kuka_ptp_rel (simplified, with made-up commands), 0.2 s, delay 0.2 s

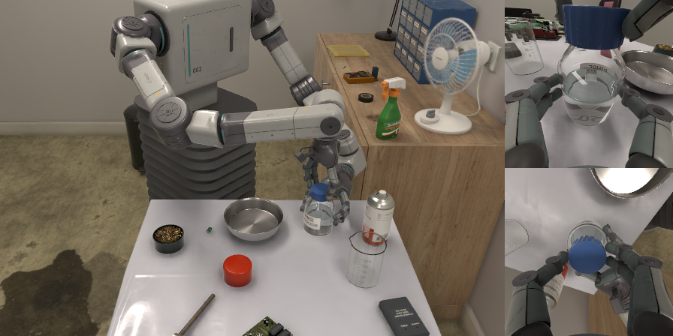R joints 68 20 -60 67 -120 99 56, 604 -86 134, 0 0 -100, -95 30 0, 53, tips 0 -38 146, 12 32 147, -12 32 147. L joints 34 15 -43 77 98 -44 18, 607 -76 47, 22 -94 -25, -97 -23 0, 80, tips 0 51 145, 12 -46 147, -12 -47 147. Torso joints 311. Camera 1170 -931 817, -59 61 -53, 72 70 0

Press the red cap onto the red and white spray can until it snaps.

R: PTP_REL {A1 0.58, A2 1.97, A3 0.94, A4 2.53, A5 0.85, A6 1.18, A7 1.62}
R: GRIP(97.8)
R: SET_thumb({thumb_x 0.0, thumb_y -4.0, thumb_z 0.1})
R: SET_index({index_x 0.0, index_y 6.6, index_z 0.2})
R: SET_middle({middle_x 0.0, middle_y 6.7, middle_z 0.2})
L: PTP_REL {A1 -1.25, A2 2.40, A3 0.86, A4 2.81, A5 0.44, A6 -0.60, A7 0.57}
L: GRIP(113.1)
L: SET_thumb({thumb_x 0.0, thumb_y 1.2, thumb_z 0.1})
L: SET_index({index_x 0.0, index_y -2.0, index_z 0.0})
L: SET_middle({middle_x 0.0, middle_y -1.9, middle_z 0.0})
